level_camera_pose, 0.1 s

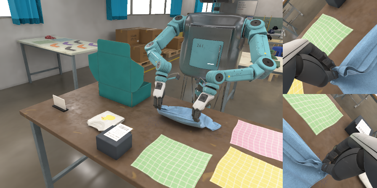R 118 504 943, 8 99 11, -42 13 -90, 0, tips 18 46 122, 22 58 126, 4 51 123. L 298 504 823, 7 99 12, 67 -14 73, 0, tips 17 -43 123, 21 -56 126, 5 -52 124. Base. Camera 1395, 1 42 91, 100 -3 0
R529626486508599511458513410000t500500500i500500500m500500500 L574626456507599512567486573000t500500500i500500500m500500500 B500500500

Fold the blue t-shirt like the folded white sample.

R527631482506599508454510412000t503531482i498472486m501491495 L572631452505600508564491576000t504467481i498528486m500510495
